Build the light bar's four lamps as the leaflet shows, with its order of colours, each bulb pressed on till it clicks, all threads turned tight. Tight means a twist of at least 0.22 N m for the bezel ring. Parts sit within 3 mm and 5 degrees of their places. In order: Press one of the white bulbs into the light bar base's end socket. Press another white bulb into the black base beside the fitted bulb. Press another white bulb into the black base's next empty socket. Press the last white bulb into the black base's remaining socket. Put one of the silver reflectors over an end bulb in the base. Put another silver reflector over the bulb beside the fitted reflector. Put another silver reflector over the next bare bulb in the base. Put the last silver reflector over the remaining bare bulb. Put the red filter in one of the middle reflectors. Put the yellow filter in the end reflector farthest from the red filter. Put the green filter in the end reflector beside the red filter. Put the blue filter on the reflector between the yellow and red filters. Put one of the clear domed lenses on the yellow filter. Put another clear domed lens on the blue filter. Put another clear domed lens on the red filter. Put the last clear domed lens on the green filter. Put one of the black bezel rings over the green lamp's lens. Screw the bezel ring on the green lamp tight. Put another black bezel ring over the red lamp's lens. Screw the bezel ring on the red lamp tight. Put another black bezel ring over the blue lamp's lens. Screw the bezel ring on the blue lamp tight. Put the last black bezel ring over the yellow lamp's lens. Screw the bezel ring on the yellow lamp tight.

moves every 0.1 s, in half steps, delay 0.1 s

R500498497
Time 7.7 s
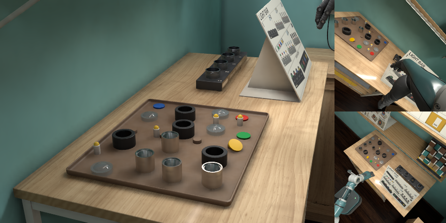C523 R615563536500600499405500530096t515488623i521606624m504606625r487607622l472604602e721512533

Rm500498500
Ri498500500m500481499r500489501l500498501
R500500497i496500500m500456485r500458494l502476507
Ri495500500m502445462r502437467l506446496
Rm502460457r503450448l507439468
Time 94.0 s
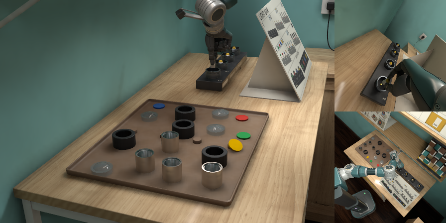C523 R535602597499600505536496593004t515533624i516559626m507545564r490542557l478541552e598515587

hold
R499510498496500500500
R499520498491500500500
R499524498493500499500
R501520497
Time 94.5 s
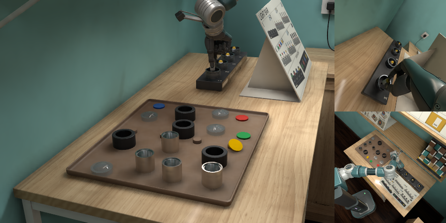C523 R535606597500600501536499593004t515533624i516559626m507545564r490542557l478541552e597516587

R501514497
R502510499500500500500
R504508498
R506508498t503508498i501493498r500501500
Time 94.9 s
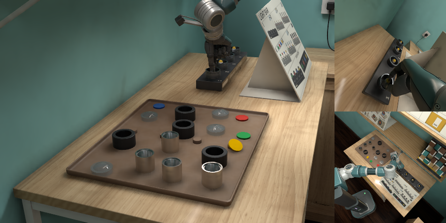C523 R535609597500600500536500593004t515533624i516559626m507545564r490542557l478541552e596517587

R504508498
R501508497t502510497i501491497
Rt501508498i501493498
hold
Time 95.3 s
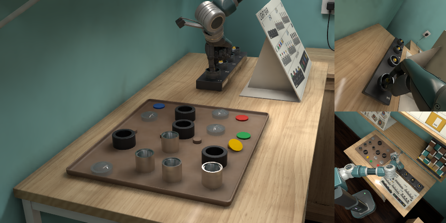C523 R535610597500600500536500593003t517533624i516559626m507545564r490543557l478541552e596517587

Rt500509497i501491497r500500499
Rt500507498i501492498
R501500497t500509498i501490497
R501502497t501514496i503485495
R501504497t501517494i503481493
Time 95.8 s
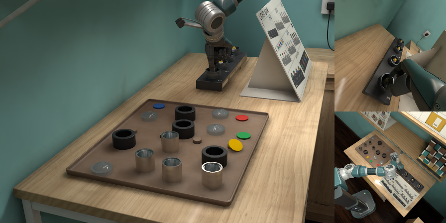C523 R535610597500600500536500593003t516534624i516559626m507545564r490542557l478541552e596518587

R501510497t502521492i504478491m500500499
R501516497t502524490i504475489
R501522497t503527488i506473486l500500499
R499528498t503530487i506469484m500500499r500501499
